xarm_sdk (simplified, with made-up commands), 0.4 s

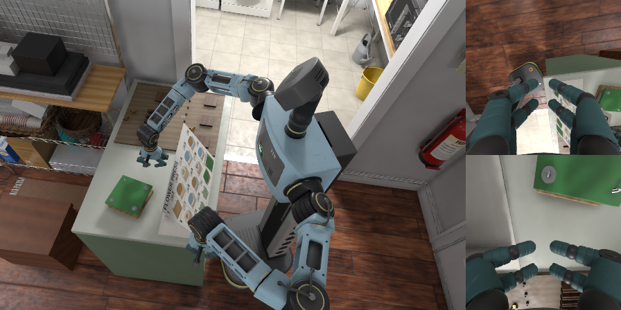R 505 -290 916, 1 0 -100, 92 -40 1, 16, tips 19 -17 108, 19 16 108, -19 16 108, -19 -16 108. L 386 215 1151, -1 0 -100, 87 -50 -1, 15, tips 18 15 131, 19 -16 131, -19 -15 131, -19 16 131. Base. Camera 466 504 2142, -22 -52 -83, -96 27 9
right.set_servo_cartesian([505.4, -289.6, 916.4, 179.5, -0.2, 66.7])
right.set_gripper_position(124)
right.move_thumb(18.5, -16.8, 107.9)
right.move_index(18.6, 15.8, 107.7)
right.move_middle(-18.6, 15.7, 107.9)
right.move_ring(-18.6, -15.7, 107.9)
left.set_servo_cartesian([386.3, 214.7, 1151.5, -179.7, 0.3, 60.1])
left.set_gripper_position(113)
left.move_thumb(18.4, 15.5, 131.1)
left.move_index(18.6, -15.6, 131.2)
left.move_middle(-18.6, -15.4, 131.4)
left.move_ring(-18.6, 15.8, 130.9)
base.move(0.0, 0.0, 0.0)

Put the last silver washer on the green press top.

right.set_servo_cartesian([428.4, -415.2, 920.3, 180.3, 0.2, 56.1])
right.set_gripper_position(136)
right.move_thumb(18.5, -17.3, 109.1)
right.move_index(18.6, 17.1, 108.7)
right.move_middle(-18.6, 17.1, 108.8)
right.move_ring(-18.6, -17.1, 108.8)
left.set_servo_cartesian([386.2, 214.3, 1151.7, -179.7, 0.2, 60.1])
left.set_gripper_position(114)
left.move_thumb(18.4, 15.9, 131.1)
left.move_middle(-18.6, -15.2, 131.2)
left.move_ring(-18.6, 15.9, 130.8)
base.move(0.0, 0.3, 0.0)
